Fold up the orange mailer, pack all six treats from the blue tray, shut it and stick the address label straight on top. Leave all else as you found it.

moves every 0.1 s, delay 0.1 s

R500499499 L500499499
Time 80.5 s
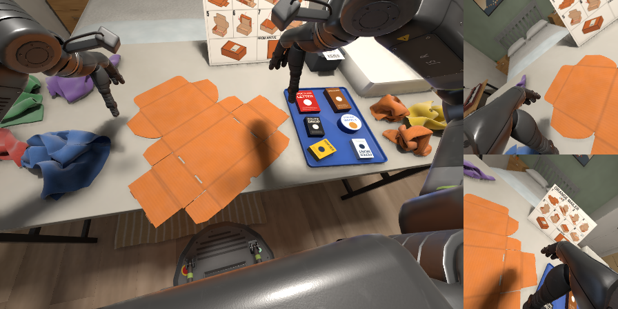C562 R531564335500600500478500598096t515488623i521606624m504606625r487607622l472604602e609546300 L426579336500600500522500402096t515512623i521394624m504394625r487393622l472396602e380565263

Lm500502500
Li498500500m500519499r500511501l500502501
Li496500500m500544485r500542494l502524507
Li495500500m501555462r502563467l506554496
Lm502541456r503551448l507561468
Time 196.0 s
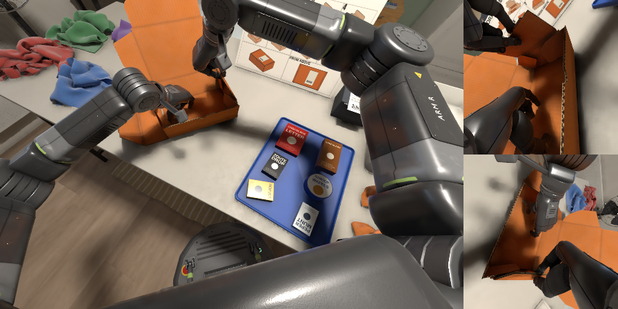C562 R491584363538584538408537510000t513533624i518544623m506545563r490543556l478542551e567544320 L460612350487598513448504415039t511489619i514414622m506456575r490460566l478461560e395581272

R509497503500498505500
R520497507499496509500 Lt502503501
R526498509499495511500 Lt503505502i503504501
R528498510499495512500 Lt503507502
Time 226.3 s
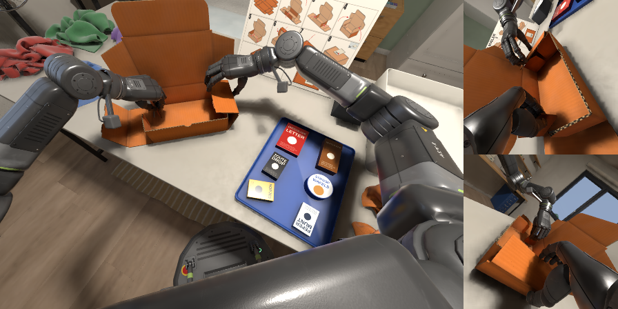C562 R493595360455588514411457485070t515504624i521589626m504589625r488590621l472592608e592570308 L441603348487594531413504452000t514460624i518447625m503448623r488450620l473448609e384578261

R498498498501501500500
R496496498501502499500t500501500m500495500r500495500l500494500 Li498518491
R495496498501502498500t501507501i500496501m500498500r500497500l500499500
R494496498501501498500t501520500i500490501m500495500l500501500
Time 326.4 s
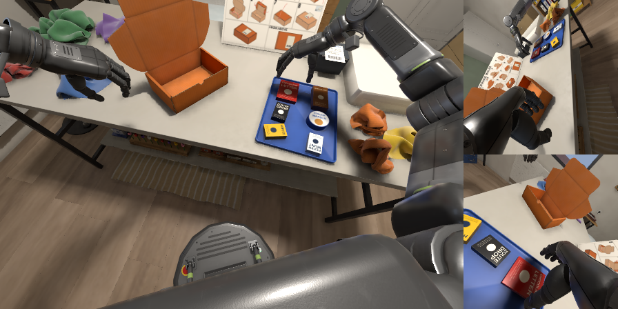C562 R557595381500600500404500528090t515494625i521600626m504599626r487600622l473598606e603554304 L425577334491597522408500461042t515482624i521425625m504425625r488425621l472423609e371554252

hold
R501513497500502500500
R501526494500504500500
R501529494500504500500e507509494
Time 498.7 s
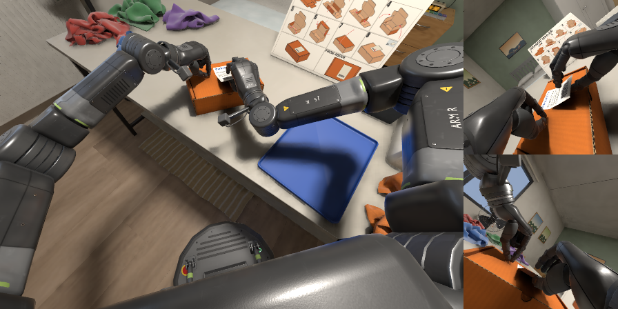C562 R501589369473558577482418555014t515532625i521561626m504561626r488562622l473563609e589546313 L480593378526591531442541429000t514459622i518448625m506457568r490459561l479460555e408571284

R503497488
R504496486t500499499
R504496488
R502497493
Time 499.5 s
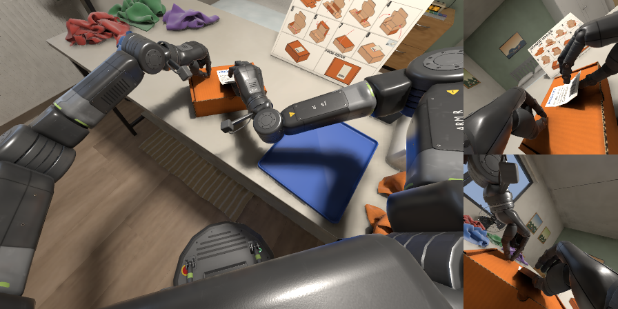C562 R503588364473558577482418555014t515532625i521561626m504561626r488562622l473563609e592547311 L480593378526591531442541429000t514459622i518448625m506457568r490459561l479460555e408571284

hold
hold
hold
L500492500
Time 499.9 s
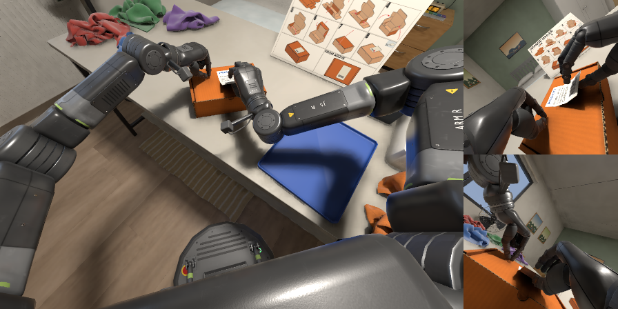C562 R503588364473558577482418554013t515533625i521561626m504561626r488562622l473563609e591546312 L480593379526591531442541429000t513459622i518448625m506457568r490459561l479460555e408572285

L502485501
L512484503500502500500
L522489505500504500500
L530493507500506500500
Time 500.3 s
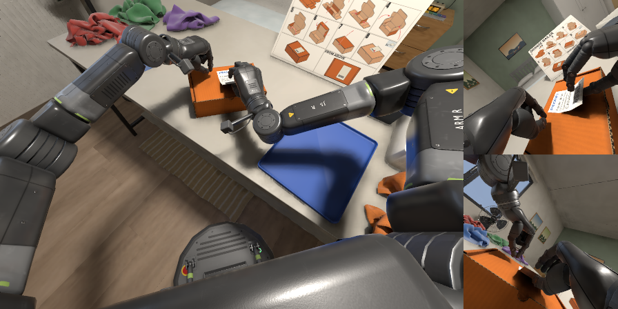C562 R503588364473558577481418554013t515533625i521561626m504561626r488562622l473563609e592546312 L483589380526591531441540430000t513459622i518448625m506457568r490459561l479460555e409569286

L532494509501506500500
L533496509501506500500
L530498508500506500500
L518505504
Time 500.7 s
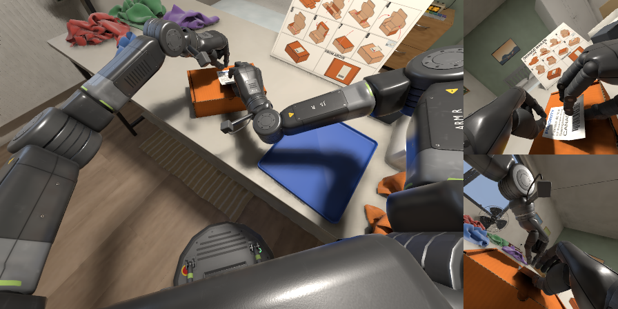C562 R503588364473558577482418555013t515533625i521561626m504561626r488562622l473563609e591546312 L496588384529591529435540436000t513459622i518448625m506457568r490459561l479460555e421567291

L506512500
L499515499
L498512499e499505499
L499506499t501498500
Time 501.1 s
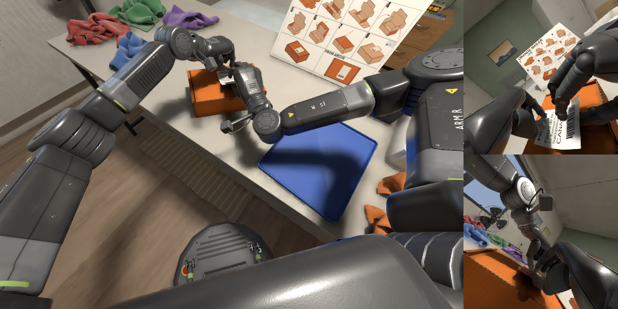C562 R503588364473558577482418555013t515533625i521561626m504561626r488562622l473563609e591546312 L500592384529592528434540437000t513459622i518448625m506457568r490459561l479460555e427569292

L499502498i500503499
Lt502492497i502511496
Lt502484493i503519492m500499499r500500499l500500499
Lt503482492i503521490m500499498r500500497l500499498
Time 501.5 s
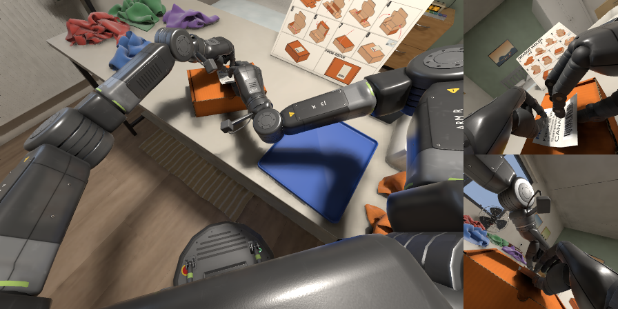C562 R503588364473557577482418554013t515533625i521561626m504561626r488562622l473563609e591546312 L499593384529591528434540437000t514457622i520449625m506457568r490459561l479460555e426568292

Lt502491496i502513495m500500497
Lt503500499i503503499m500500497r500499497l500499498
R500499498 Lt503503500i502500500l500499498
R501500496 Lm500499500r500499500l501500500
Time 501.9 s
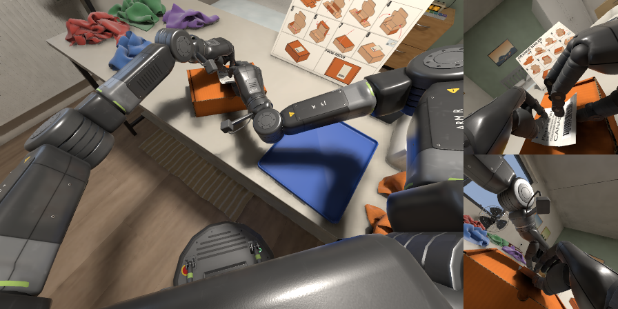C562 R503588364473558577482418555013t515533625i521561626m504561626r488562622l473563609e591546312 L500593384529592528434540437000t512456621i521450625m506456565r490458558l478459553e426569292

R501500494 Lm500500502r500500502l501501501
R501500493 Lt502495498i501509496m500500503l501501502
R501499493 Lt503487495i502518492m500500501
R501499494 Li501516493m500500498r499499498l500499498
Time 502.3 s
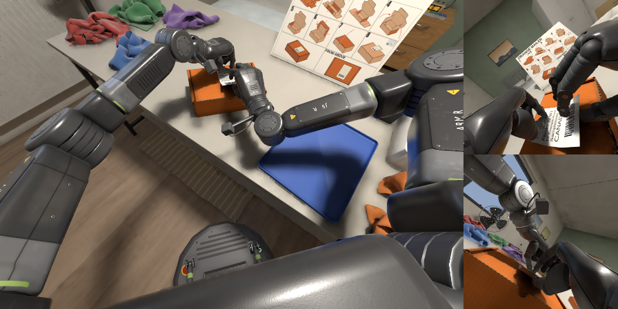C562 R503588362473558577482418555013t515533625i521561626m504561626r488562622l473563609e592547311 L500593384529592528434540437000t512457621i520450625m506456566r490458559l479459553e426568292

R501499495 Lt503496499i502505498
R500499497 Lt504503501i503497501m500500497
Lt504504501m500500499l501500500
Lm500500502r500501501l500501502
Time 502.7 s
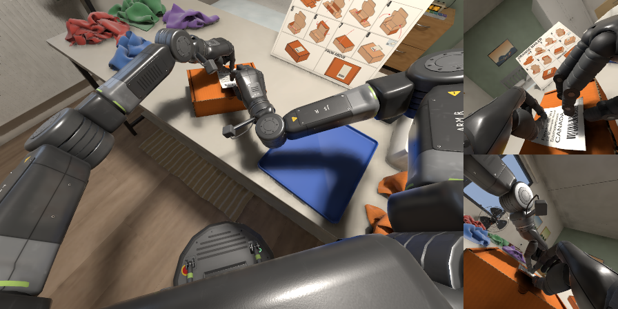C562 R504589361473558577482418554013t515533625i521561626m504561626r488562622l473563609e593547311 L500593384529592528434540437000t511457620i520449625m506456563r490457557l478458551e426569292

Lt502500500i500503499m500500504r500501503l500501503
Lt503491496i502512495r500501502l500501502
Lt503484493i502519491m501500500r501500500l501500500
R499498498 Lt503488495i500512494m500500497r500499497l500499498
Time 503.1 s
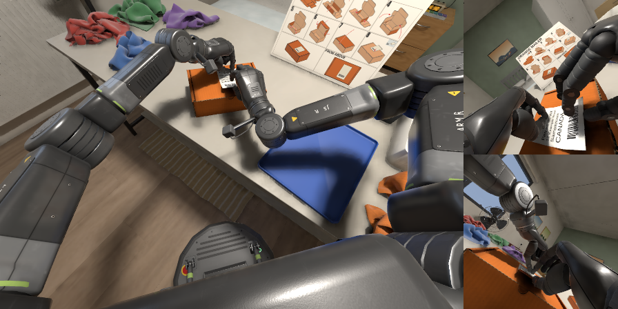C562 R504589361473558577482418555013t515533625i521561626m504561626r488562622l473563609e593547311 L500593384529592528434540437000t513455620i523453624m506456567r490458559l478460554e426569292

Lt502499500i499501500l500499498
Lt503507503i499493503m500500497l500499498
Lm500499500l501500500
Lm500500502r500501502l501501501
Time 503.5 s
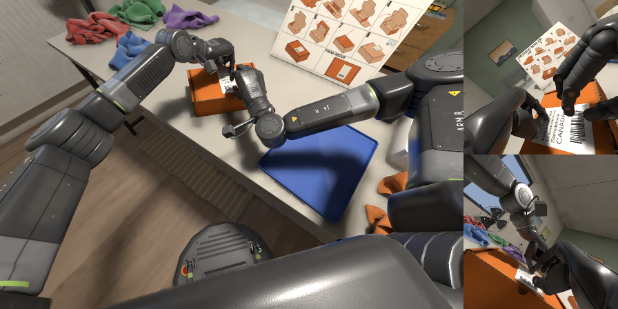C562 R504588360473558577482418555013t515533625i521561626m504561626r488562622l473563609e593547311 L500593384529592528434540437000t511454619i521453624m507456563r490457557l478458551e426569292

Li500496502m500501503l501501502
R499498499499501499500 L499497499t502499500i501504499m500501503r500501503l500501503
R499492498493503498500 L497490500500499500500t503490496i503513494l500500501
R498486497487504496500e498478500 L493480500500497500500t503484492i503519490m500499499r500500499l500500499
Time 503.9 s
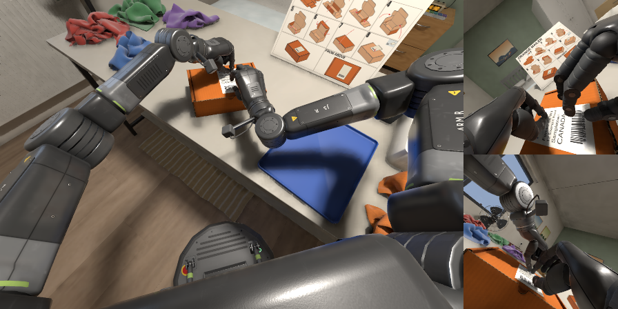C562 R504588360474558577481419555013t515533625i521561626m504561626r488562622l473563609e593547311 L499593384529592528434540437000t512458621i520448626m507456566r490458559l479460553e426568292

R498483496483505495500e496471500 L485471494t502488494i499511494m500500497r500499497
R497484496483505494500e495472500 L477468486501498500500t502501500i499498501m500500497l500499498
R497488501482505494500e494475500 L471467481t503509504i500491505m500500497r500499497l500499498
R496492507482503494500e492478500 L470465479m500499500r500499500l500499500
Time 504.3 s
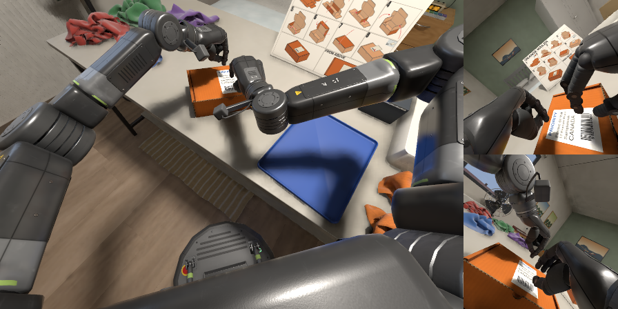C562 R503583359483576562481436574013t515533625i521561626m504561626r488562622l473563609e591537311 L493582382528591530436541435000t512451617i522457622m507456564r490458557l478459552e420565291

R495498513481502495500e493480500 L470465478m500500502r500500502l501500501
R494500516481501495500 L470465478m500500504r500501503l501501502
R494500517481500496500 L470463478t502498499i501503499r500501503l501501503
R494503517481500495500 L469466477t503488496i502513494m500500502r500501501l500501502
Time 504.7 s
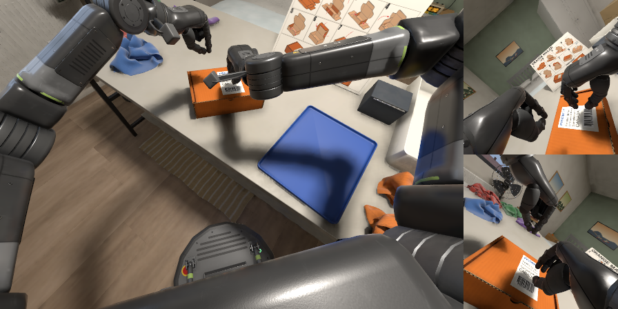C562 R502584365491591540479459589013t515533625i521561626m504561626r488562622l473563609e588530311 L480568373528591530436541435000t512459621i520448626m507456566r490458559l479459553e406560287

R494501519481500495500 L470465478t503482492i503520490m500500499r500500499l500500499
R493501519481500496500 L472467479t502487495i498514493m500500497r500499497
R494501518481500496500e476493507 L482479486t502500500i499500500l501499498
R494504516483500496500e474497508 L493491494t504507503i502492504m500500497r500499497l500499498
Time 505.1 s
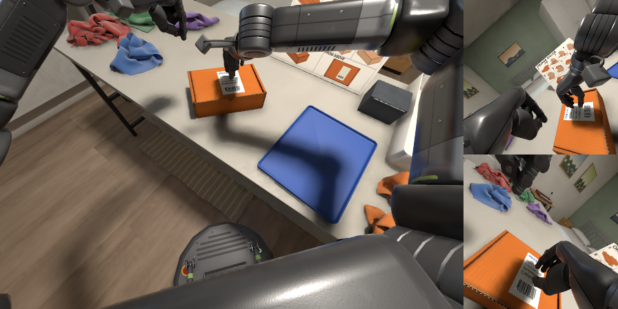C562 R500585371496598517477483596013t515533625i521561626m504561626r488562622l473563609e581526313 L470557366528591530436541435000t508452618i518457622m507456566r490458558l478460553e396555281

R496511510489500497500e483503506 Lm500500499r500500499l500499499
R499519503e491508505 Lm500500502r500501501l500500501
R501520499 Lm500500503r500501503l501501502
R501514498 Lt502498499i501503499m500500504r500501503l501501503
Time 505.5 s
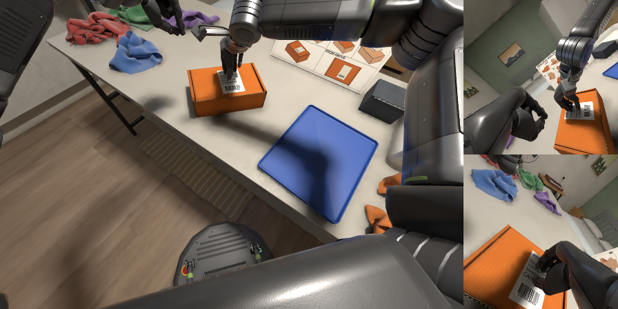C562 R499589374500600500477500597013t515533625i521561626m504561626r488562622l473563609e575525315 L468554364528591529436541435000t511457620i520450626m507456564r490458557l478459552e395554280

R500507499 Lt502490496i502512495m500500502
Lt503483492i503519490m500500499r499499499l500499500
Lt502492497i500508496m500500497r499499497l500500498
Lt502505502i499494502l500499498
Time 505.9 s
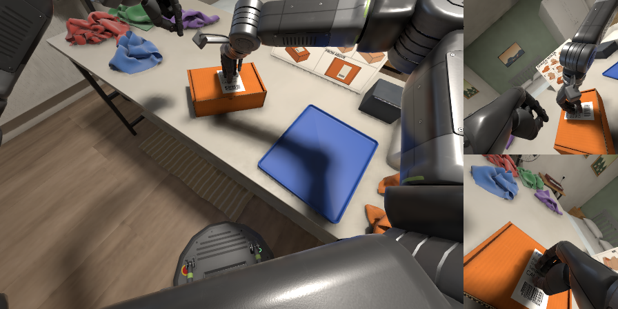C562 R499593375500600500477500597013t515533625i521561626m504561626r488562622l473563609e574527316 L468554364528591529436541435000t510451617i519459622m507456566r490458559l479459554e395554280

Lt503508503i501491504m500499498r500499498l500499498
Ri501501500 Li499492504m500500501r500500501l501500500
Ll501501501
L501499499m500501503r500501503l501501502
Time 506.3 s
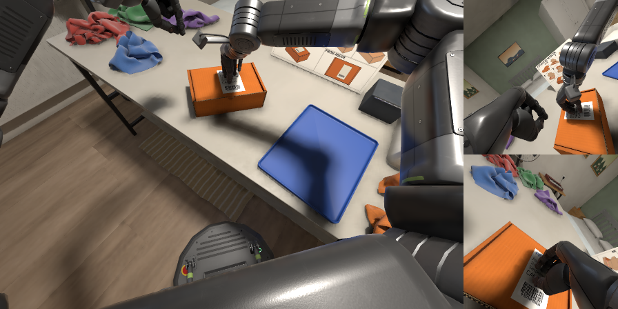C562 R499593375500600500477500597013t515533625i521560625m504561626r488562622l473563609e574527316 L468554364528591529436541435000t510455619i521451625m507455564r490457557l478458552e395554280

Lt502494498i501508497l500501502
Lt503485494i501516492m500500501r500500501l500500501
Rm501499500 Lm500500497r500499497l500499498
Ri500501500 Lt502496499i502502499r500499497l500499498
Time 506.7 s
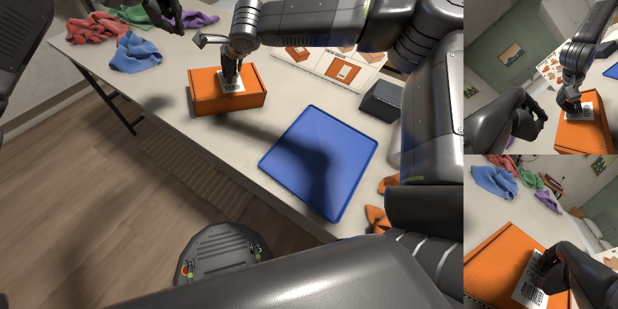C562 R499593375500600500477500597013t515533625i521561625m504561625r488562622l473563609e574527316 L468554364528591529436541435000t508456619i518455623m507456567r490458560l478460554e395554280

Lt504505502i503492503m500500497l500499498
Rt500495499i500506500m500505500r500504500l500505500 Li503491504m500499500
Rt500487499i500513500m500511500r500509500l500509500 Lm500500502r500500501l501501501
Rt501481499i499519500m500516500r500515500l500511500 Lm500500503r500501502l501501502
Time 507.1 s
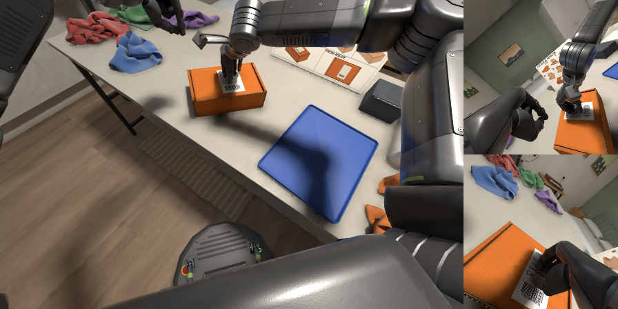C562 R499593374500600500477500597014t515532625i521562625m504561625r488563622l473564609e574527316 L468554364528591529436541435000t510456620i521452625m507456564r490458557l478458552e395554280

Rt500482500i499525499m499521499r500511500l500515500 Lt502493498i501509497m500501503r500501503l501501502
Rt500484500i499520499m499525499r500514500l500519499 Lt503484494i501519491m500500501r500500501l500500501
Rt500484500i500519499m500523499r500515500l500518498 Lt503482493i501519490m500500498r500499499l500499499
Rt500484500i500515500m500527497r500519500l500515496 Lt503492497i502509496m500500497r500499497l500499498
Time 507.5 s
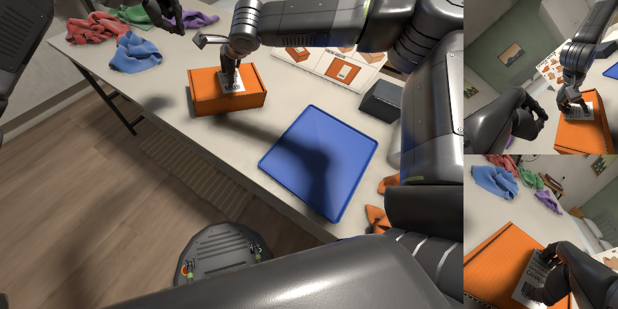C562 R499593374500600500477500597065t515509624i520590624m504588624r488581622l472587609e574527316 L468554364528591529436541435000t509455619i518455624m507456567r490458559l478459554e395554280

Rt501485500i501510501m500527496r500520499l500513494 Lt505502501i503495502m500500497
Rt500488499m500522496 Lt504507503i501490504m500499498l500500498
Ri500500501m500501502r500508500 Lm500499501r500500501l500500501
Ri500502499m500489504r500503500l499504498 Lm500500503r500501502l501501502
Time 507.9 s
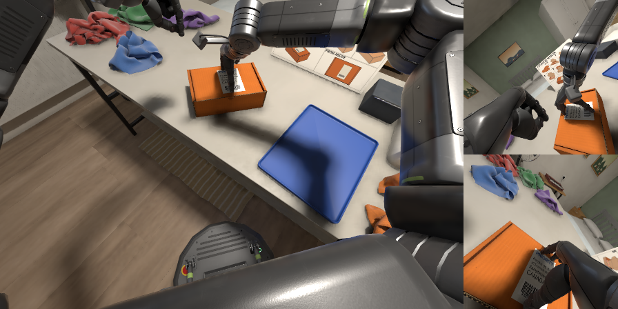C562 R499594374500600500477500597096t515491624i521603625m504619620r488603621l473599605e574527316 L468554364528591529436541435000t510453619i521455623m507455563r490458557l478459551e395554280

Rm500487504 Lt502505502r500501503
Li501496502m500501502l501501502
Ri500504499 Li501495502m500500502
Ri500505498m500497501 Ll500500501
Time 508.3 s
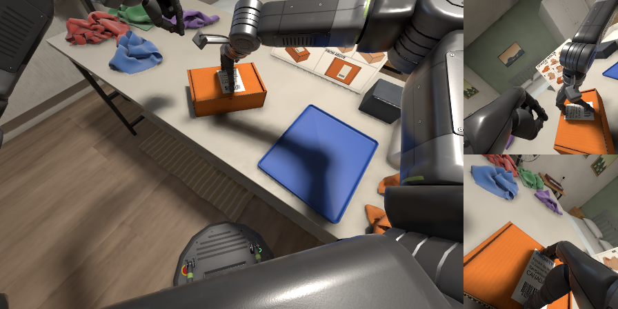C562 R499593374500600500477500597096t515489623i521601626m504607625r488605622l472603603e574527316 L468554364528591529436541435000t510455619i521453624m507456567r490459560l479460554e395554280

Lm500500501
Ri500502499 Lt501498499i500503499r500500501
Rm500497501 Lt502489496i502512496r499500500
Lt503482492i503519491m500500498r500500498l500499499
Ri500503499m500497501 Li500516492m500500497l500499498
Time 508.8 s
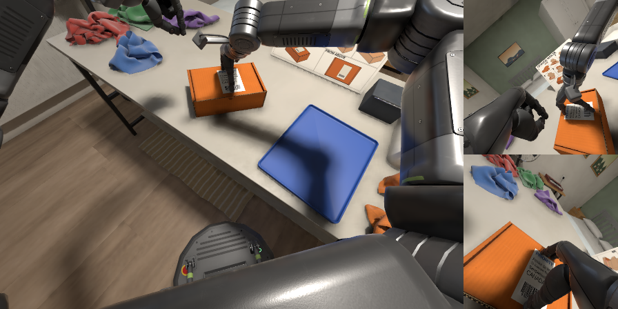C562 R499593375500600501477499597096t515489623i521601626m504606625r488605622l472603603e574527316 L468554364528591529436541435000t511456620i523453625m507456568r490459560l479460555e395554280

Lt502494497i499508496m500500497r500499497
Rm500496501 Lt503503501i504496502m500500497r500499497l500499498
Lt503509503i503490504m500500497l500499498
Lt503508503m500499499r500499500l501500499
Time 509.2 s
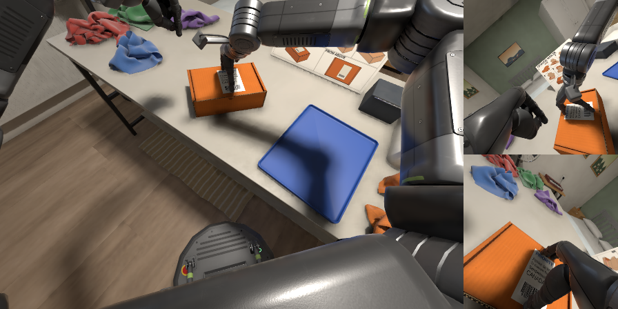C562 R499593375500600501477499597096t515489623i521602626m504606625r488605622l472603603e574527316 L468554364528591529436541435000t508450617i519460622m507456565r490458558l478459553e395554280

Lm500500502r500500502l501501501
Lm500500504r500501503l501501502
Lt501498500i501502500m500501504r500501503l500501503
Rm501496500 Lt502489496i502511496m500500502l500501502
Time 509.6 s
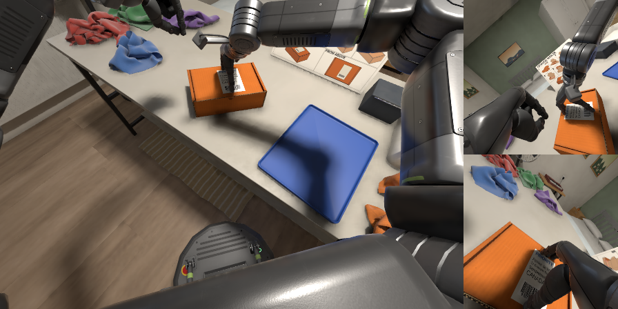C562 R499593375500600501477499597096t515489623i521602625m504605626r488605622l472603603e574527316 L468554364528591529436541435000t511458620i522451625m507456565r490458558l479459553e395554280

Lt503482493i502519492m500500499r500500499l500500499
Li499515493m500500497r500499497
Lt502493497i499508496m500500497
Rm500498500 Lt503502502i503498501m500500497r499499497l500499498
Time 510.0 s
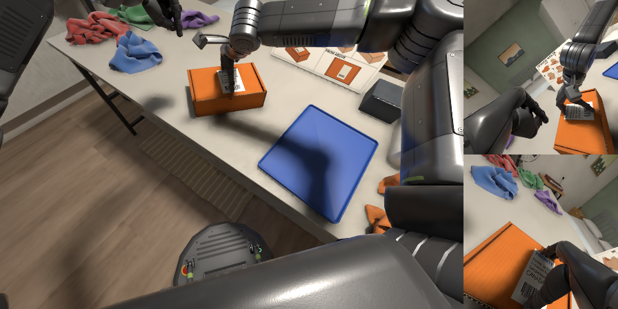C562 R499593375500600501477499597096t515489623i521602625m505604625r488605622l472603603e574527316 L468554364528591529436541435000t509449617i519460622m507456566r490458558l478459553e395554280

Lt503508505i503491504m500500497l500499498
Lt503508504m500499500r499500500l500499500
Rm499498501 Lm500500503r500501502l501501502
Rm499499501 Lt502504501m500500504r500501503l501501503
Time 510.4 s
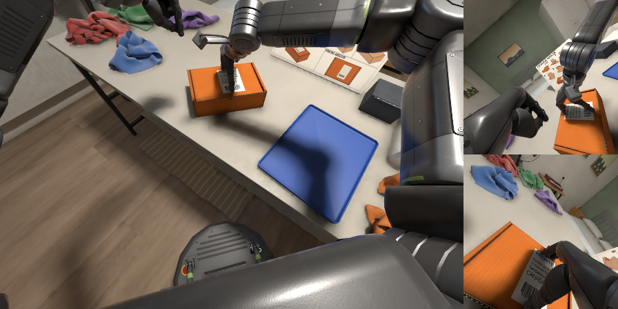C562 R499593375500600501477499597096t515489623i521602625m505604625r488605622l472603603e574527316 L468554364528591529436541435000t509452620i521456623m507456563r490457556l478458551e395554280

Lr500501503
Lm500500502
Lr500500501
Lt502493498i501507497m500500501r500500501l500500501
Lt503485494i501516492m500500499r500500499l501500500
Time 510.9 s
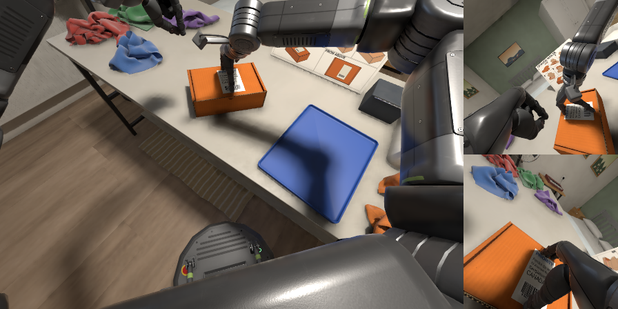C562 R498593374500600501477499597096t515489623i521602625m504604625r488605622l472603603e574527316 L468554364528591529436541435000t510456621i522452625m507456567r490458560l478459554e395554280

Lt503483493i502517492m500500498r500499498l500500498
Rm500500501 Lt503494498i503506498m500500497r500499497l500499498
Lt504505502i503494503m500500497l500499498
Rm500501500 Lt503508503i502491504m500499497r500499498l500499498
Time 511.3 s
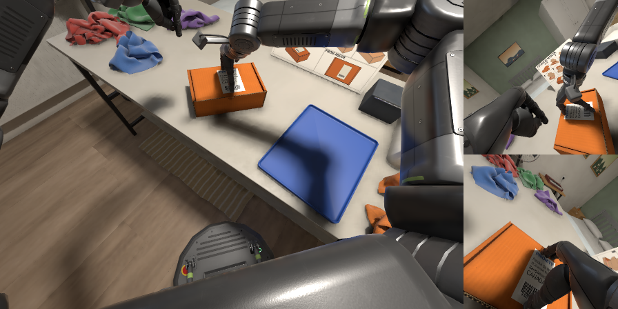C562 R498593375500600501477499597096t515489623i521602625m504604626r488605622l472603603e574527316 L468554364528591529436541435000t509449619i520460622m507456565r490458558l478459553e395554281

Lm500500501r500500501l501500500
Lm500500503r500501502l501501502
hold
R501501499 Li501497501m500500502r500501502l500501502
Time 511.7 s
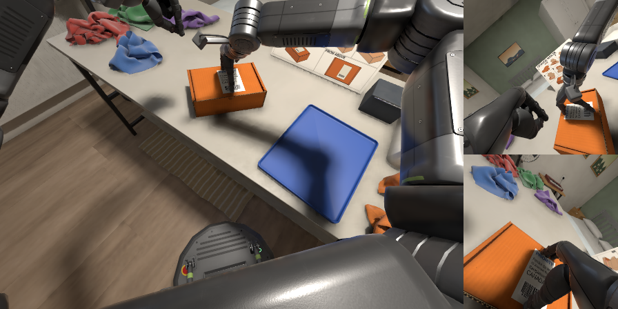C562 R498593374500600501477499597096t515489623i521602625m504604625r488605622l472603603e574527316 L468554364528591529436541435000t509454620i521455624m507456566r490458559l479459553e395554281

hold
R500502499 Lm500501501
hold
Rm500501500 Lm500500501
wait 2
R501491499t500499500i501504499m500503500r500502500l500501499 L499499497t501508503i501493503m500500501r500500501l501500501
R503479499 L497498496t499524505i500474505m500500503r500500502l501500502
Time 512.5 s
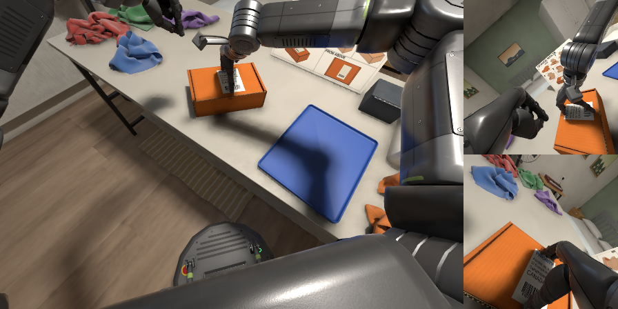C562 R498593374500600501477499597096t515489623i521602625m504605625r488605622l472603603e574527316 L468554364528591529436541435000t509455620i521455624m507456568r490459560l478460554e395554281

R514469496501499501500i500503499 L496497495t497546503i501453503m500501505r500502503l500500502
R527468491504497502500 L497496493t502548500i500451499m500500505r500502504
R538468488506496503500m500499500e544491479 L498497493t504534498i499463495l500500502
R543468488507495503500e547493474 L498497494t505518497i496482496r500500502e496497497
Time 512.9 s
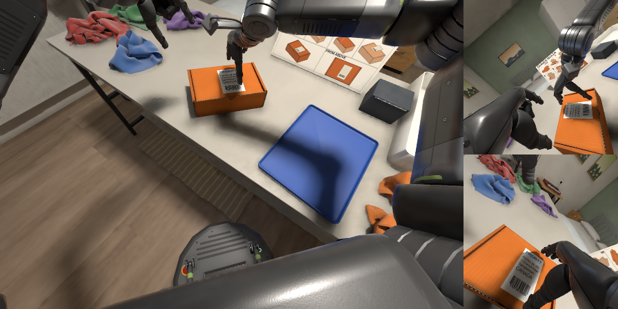C562 R504584373499600503475497597096t515488623i521606624m504607625r488607621l473601604e582524312 L467553363528591529436541435047t508496625i522411628m507457573r490460563l478460556e394554279

R545468488507495502500e548497471 L497498495i495494497r500499501l500500502
R544469487507495502500e546502469 L496497495t502503499i496499499r500499501
R544470487507495502500e544506467
R545469487507495502500 Lt501500500i499500500l501501501
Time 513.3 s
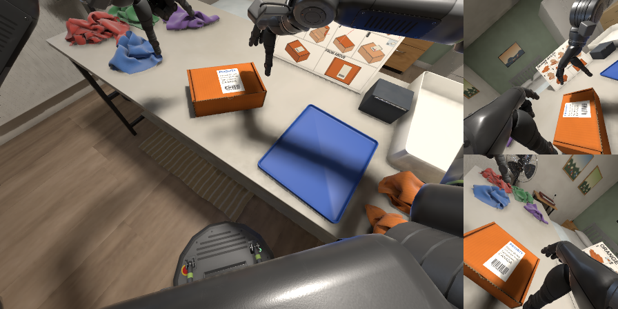C562 R524570368494599515468484593096t515488623i521606624m504606625r488607622l473601604e601522301 L466553361528591529436541435073t513513622i517394623m507456574r490460566l478460559e392553278

R544468487507494502500
R541471487506495502500 Li499500500
R526481492504497502500 Lt501499500
R509492496
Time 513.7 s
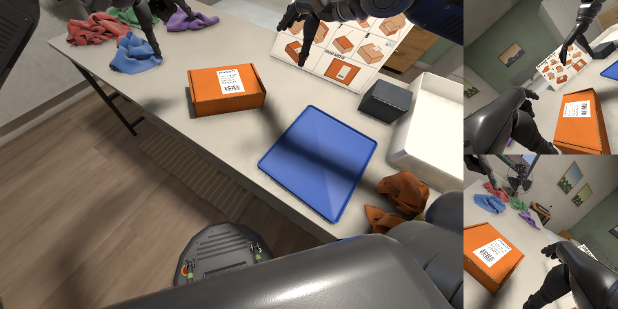C562 R541558364490597524462474589096t515488623i521606624m504606625r488607622l473601604e617528286 L465553361528591529436541435073t514513622i516394623m507456574r490460566l479461560e391553278

R499498499
hold
hold
hold
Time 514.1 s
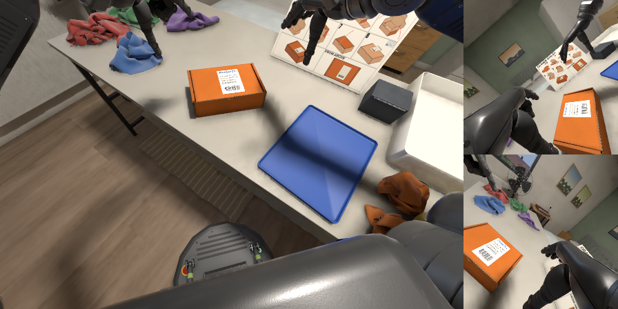C562 R542558364489596524462474589096t515488623i521606624m504606625r488607622l473601604e619529284 L465553361528591529436541435072t515512622i516394623m507456574r490460566l479461560e392553278

hold
R500499499 L499498498
R500499499
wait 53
R482510498497502498500
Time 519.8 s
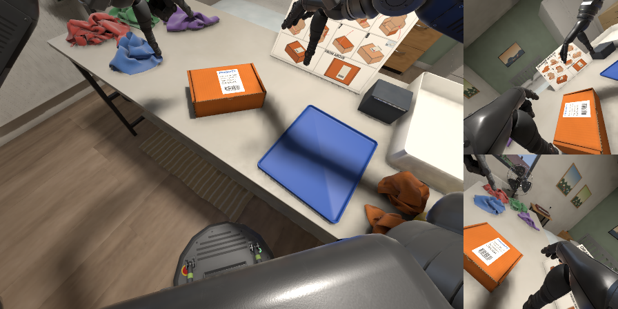C562 R542558364489597524462474589096t515488623i521606624m504606625r488607622l473601604e619529284 L465553361528591529436541435072t515512622i516394623m507456574r490460566l479461560e391553278

R464522497494504497500e476485526
R453529496493505497500e467483533
R453528497493505497500e464486533
R454528496493505497500e460488533
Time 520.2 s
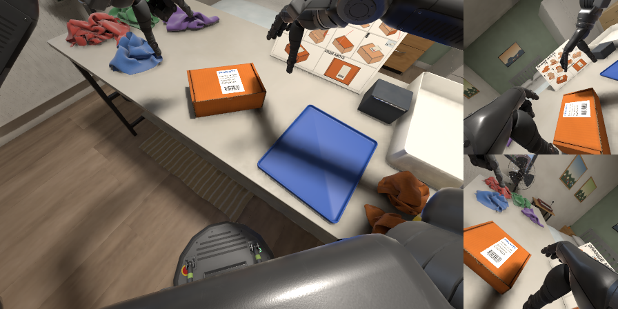C562 R531565363493598518465481592096t515488623i521606624m504606625r488607622l473601604e611525292 L465553361528591529436541435072t515512622i516394623m507456574r490460566l479461560e391553278

R456529496493505498500
R458529496493505498500
R461529496493505498500
R468528496495504498500
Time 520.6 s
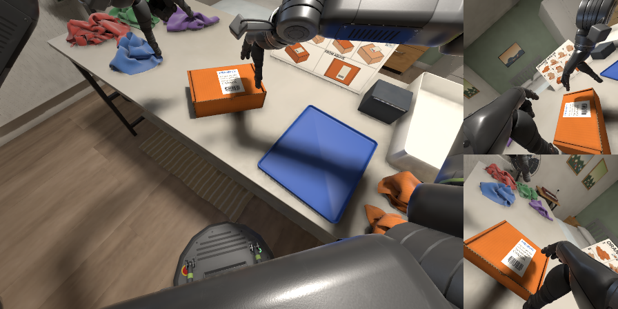C562 R513578361497600508472492596096t515488623i521606624m504606625r488607622l473601604e595522305 L465553361528591529436541435072t515512622i516394623m507456574r490460566l479461560e392553278

R477527495496503499500e472505515
R486524496497502499500
R491519497
R496515498500501500500
